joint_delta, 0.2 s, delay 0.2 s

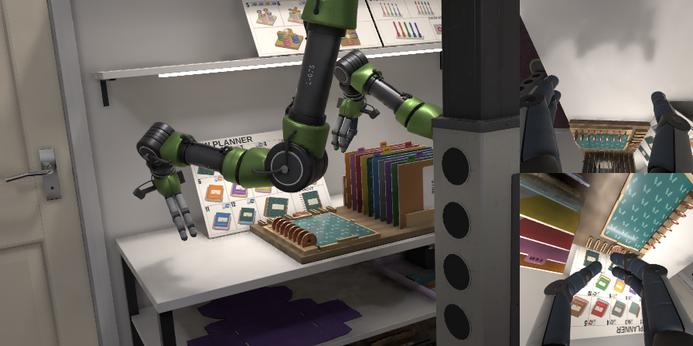R joints -22 13 110 -32 -101 -107, 561 -79 1016, 16 23 -96, -53 84 11, 12, tips 0 -15 145, 12 14 147, -12 15 146. L joints 38 9 94 34 -79 142, 493 435 895, -2 -20 -98, 100 -7 -1, 126, tips 0 75 145, 12 -74 147, -12 -74 147. Torso joints 696. Base. Camera -835 768 1295, 90 -38 -21, -40 -91 -8

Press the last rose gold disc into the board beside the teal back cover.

R506502495504505498499t500500500i500499500m500500500 L494500500497503505500t500501500 B498503502
